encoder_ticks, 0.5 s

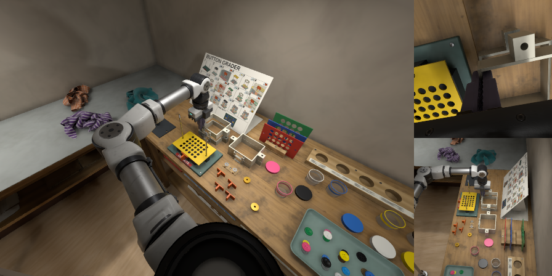R joints -56 91 91 84 88 90 -85, 805 136 65, 0 0 -100, 83 -55 0, 3. Torso joints 603. Base. Head 10 47. Camera 249 13 594, 67 11 -73, 17 -99 0
1414,3088,3080,3007,3053,3067,1080,3,603,0,0,2048,2158,2584

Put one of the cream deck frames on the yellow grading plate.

1371,3185,2990,3031,2960,3161,1083,0,602,0,0,2048,2160,2583
